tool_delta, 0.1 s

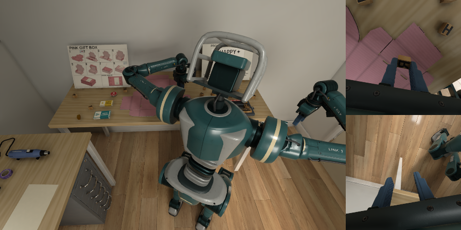R 631 653 576, 0 100 1, -85 0 -52, 42. L 45 712 921, -1 100 0, 56 0 -83, 25. Base. Camera 801, -1 72 69, 100 1 0

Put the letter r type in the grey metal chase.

R500500500 L539544501500500509494 B500500500
